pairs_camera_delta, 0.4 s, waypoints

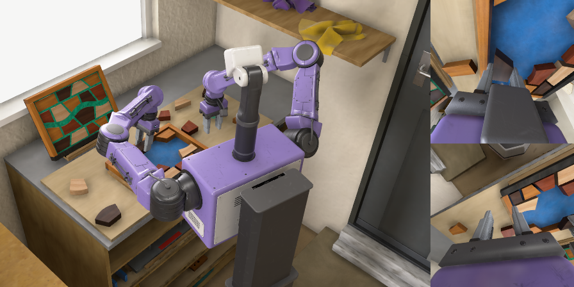R -11 -61 2058, -5 75 66, -83 33 -44, 42. L -276 5 2081, -20 84 50, 75 46 -48, 38. Base. Camera 1457, 5 -75 -65

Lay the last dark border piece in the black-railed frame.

R: position x=+0 y=+0 z=+0 | L: position x=-3 y=+22 z=+20 rotation rx=+0.5 ry=-0.1 rz=+0.1 grip=-3 | base forward=+0 left=+0 turn_left=+0.0
